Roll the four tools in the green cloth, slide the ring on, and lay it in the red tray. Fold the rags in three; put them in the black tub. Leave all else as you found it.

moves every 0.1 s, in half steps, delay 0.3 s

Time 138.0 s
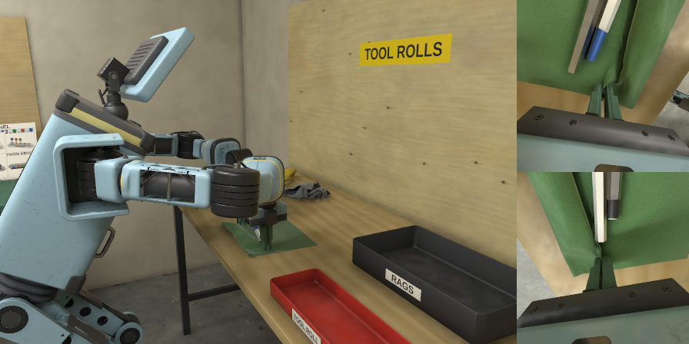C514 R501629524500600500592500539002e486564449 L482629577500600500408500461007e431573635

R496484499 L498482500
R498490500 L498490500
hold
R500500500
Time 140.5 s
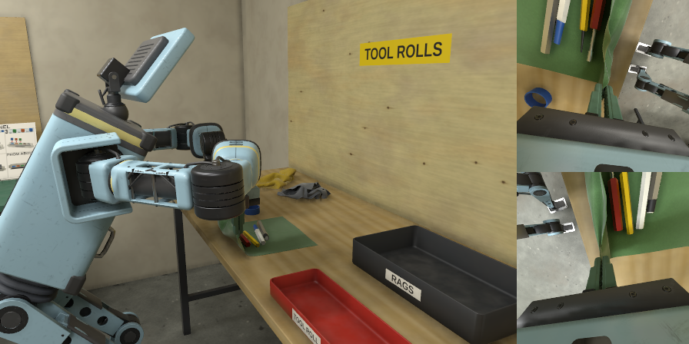C514 R479616516496599509592500539002e479560434 L461615569505600502408505461007e429566639

R475528491 L476528489504500491500
R477532491 L478532489504500491500
R479532494 L479534492504500491500e501512496
R485528495 L485528495504500491500e504502493
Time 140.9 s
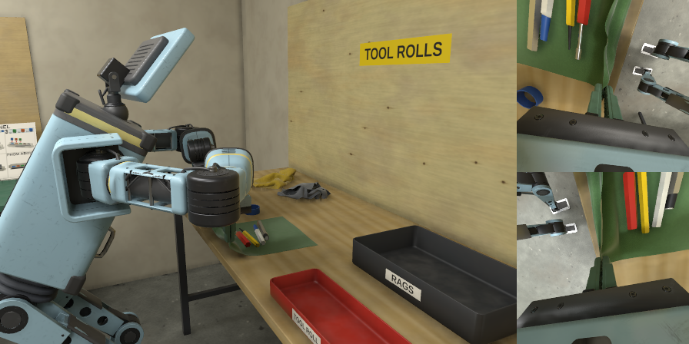C514 R475621514496599510592500539002e477563432 L456620567511599505409512461007e429568639

R489520496 L489520496504500493500e503504495
R495510497 L495510497501500494500
hold
hold
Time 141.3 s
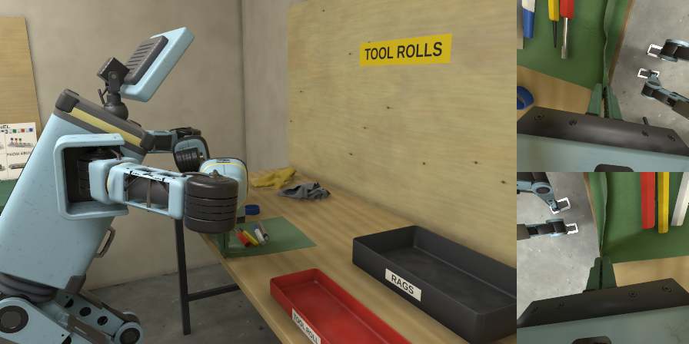C514 R471627513496599510592500539002e476565431 L452626566518598508410520462007e430570637

hold
L498500500
R496502497504500503500 L494502499
R493504496507500504500 L490504498502500498500
R489508494511500504500 L487506495
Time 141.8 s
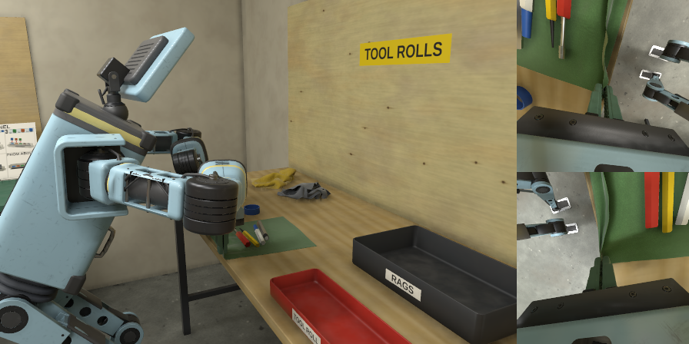C514 R471627513496599510592500539002e476565431 L452626566519598508410521462007e430570637

R487508493513500505500 L483508494501500496500
R489506494513500507500 L485508495501500496500
R493504496511500504500 L488504498
L494502499
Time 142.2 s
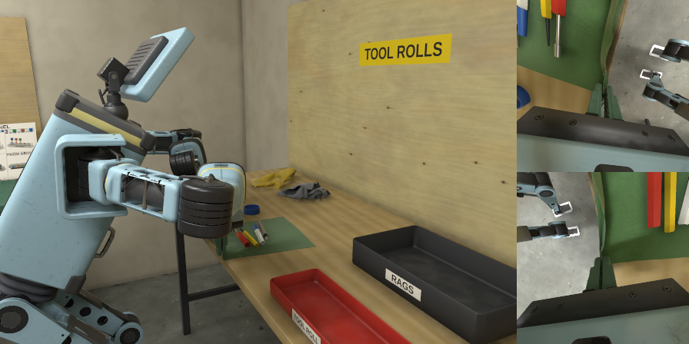C514 R469628512493598517592500539002e472566425 L449628565521597509410523462007e430571637

hold
R500500500
hold
R500500500500500500528 L500500500500500500523
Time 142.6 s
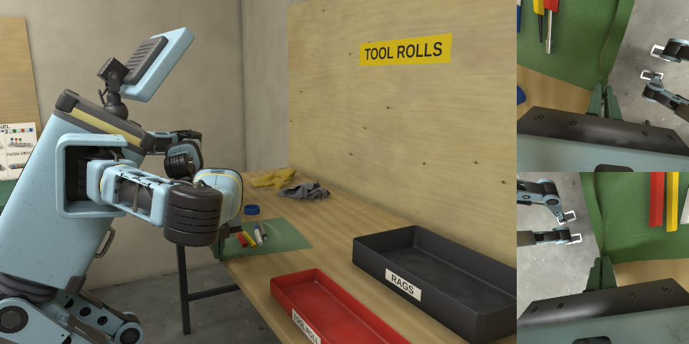C514 R468629511491597522592500539002e469567422 L448628565522597510411524462007e430572636

hold
hold
hold
hold
hold
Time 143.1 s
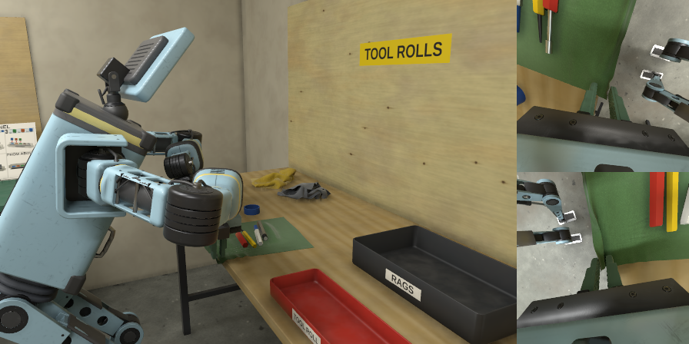C514 R468629511491597522592500539030e469567422 L448628565522597510411524462030e430572636

hold
R500494500 L500494500
R500486498 L500486500500500502500
R500478498 L498478500499500504500
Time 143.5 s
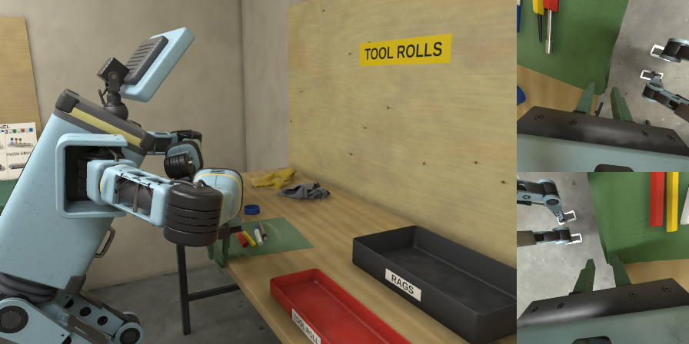C514 R468629511491597522592500539030e469567422 L448628565522597510411524462030e430572636

R500472498 L498472500499500506500
R500468498 L498468502497500505500
R500468498 L500468502497500505500
R500472498 L500472502
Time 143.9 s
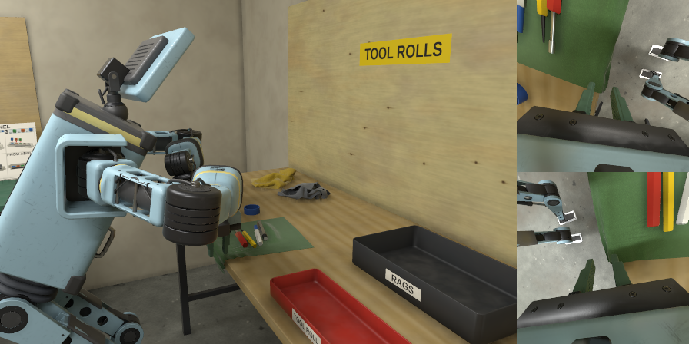C514 R468626511491597523592500539030e469565422 L447625565520598509410522462030e431570636

R502478500500500502508 L500478502499500504500
R505484505500502502500e506490509 L501482506497500505500
R508488512498506500507e512490511 L503484513
R512490521498510500500e520490523 L506488520497500504500
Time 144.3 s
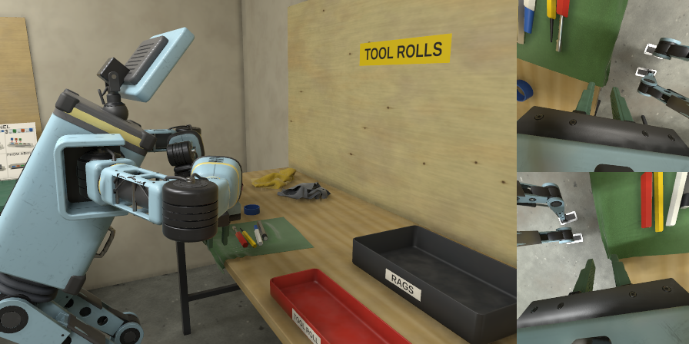C514 R468619511491597523592500539031e468563421 L447618565517598507409518462030e430567638

R517490526496514501507 L507488526497500504500
R522488533496518501500 L510486533495500503500
R524488540496520501507 L513486537495500503500
R528490545496524501500 L514488542497500504500
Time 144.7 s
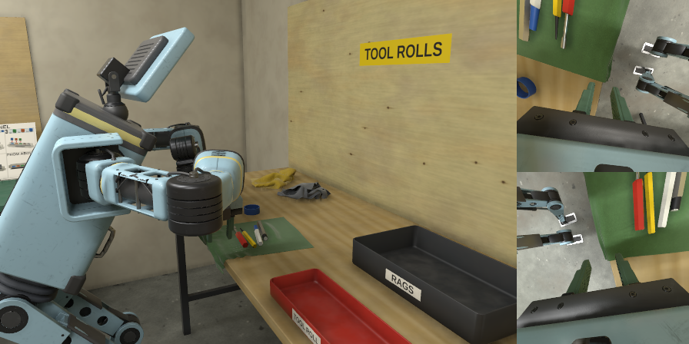C514 R470616514491597522594501534051e472561426 L448615568513599505409514461030e428566642

R531492547494526501506 L515488544497500504500e470490537
R533492550494528501500 L517490548497500504500e468490536
R534492552494532501507 L518490551497500504500
R534492552493534503500 L518490551495500503500
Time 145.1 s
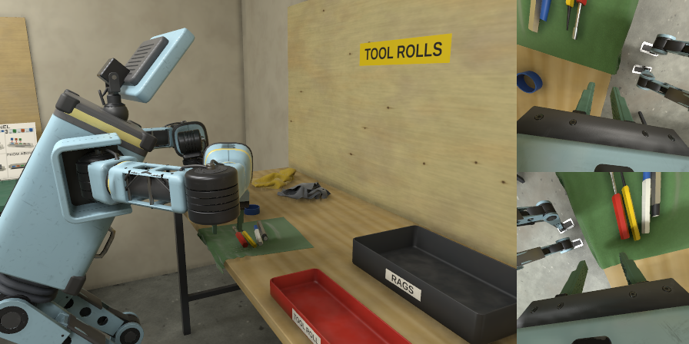C514 R476614523494598519598502518064e480559436 L451612576511599502409511461030e422565650

R534492552494534501507 L518490549495500503500
R534492552492536500500 L518492549497500504500
R532494552491536502506 L518492549497500504500
R533494550491536502500 L517492548495500503500
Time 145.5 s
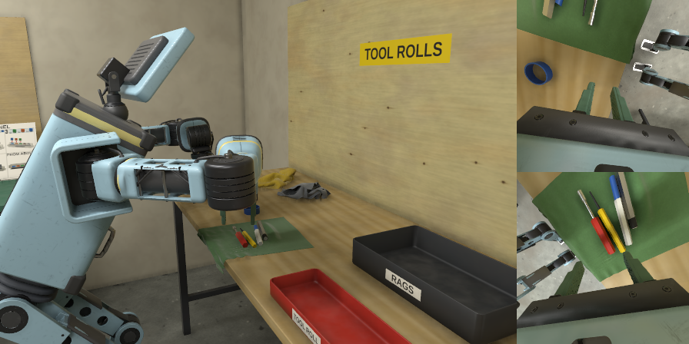C514 R483612534497599515600504494078e486558450 L455610587508600499408507461030e415564657

R529496545492534500507e512488560 L515494544
R526496542494534501500e509486557 L514494540498500502500
R525496538494534501507e506488550 L513494535497500504500
R522496531494532501500 L512496529497500504500
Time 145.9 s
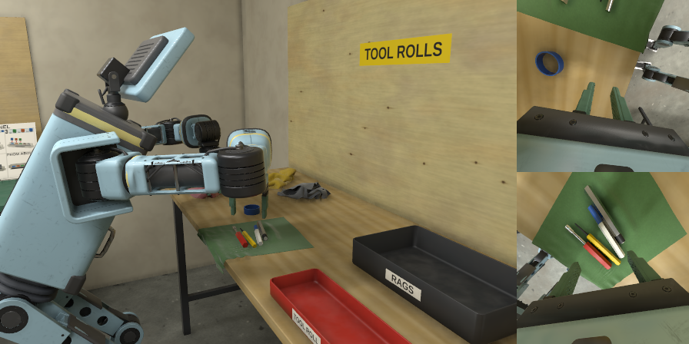C514 R491611545499600509594504467091e490556464 L458608598506600496408504461030e409564661

R517498524494530501506 L509498524498500502500
R511500517494528501500 L505498515498500502500
R506500509494524501500 L504498509
R503500505498514500500 L503498505498500500500
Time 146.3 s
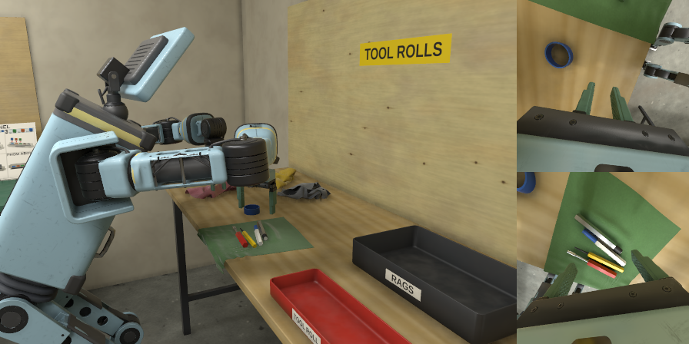C514 R496610552500600503583502445104e491554474 L461607605504600494408501461030e406564663

R500500500500504500500
hold
R500500500
hold
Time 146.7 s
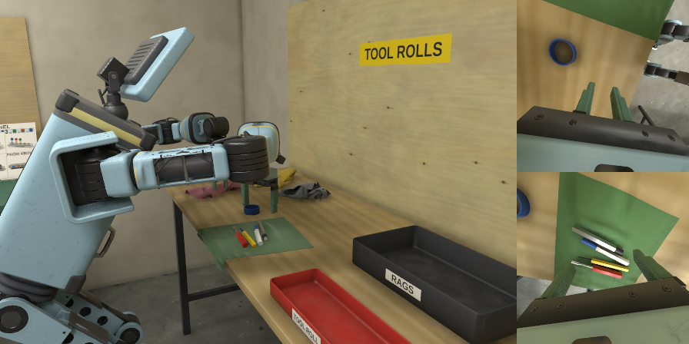C514 R497610554500600500575500433105e491554477 L462607607503600492408500461030e405564664

B502496500
B504489500
B507481500
B510474500
B512470500
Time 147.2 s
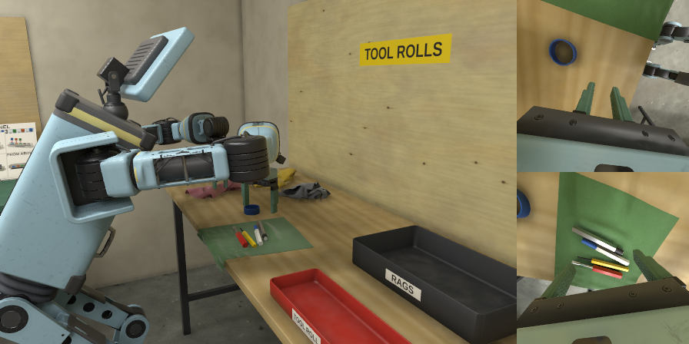C514 R497610554500600500575500434105e493554475 L462607606504600492408500461030e407564663

B513469500
B512469500
B511472500
B509477500
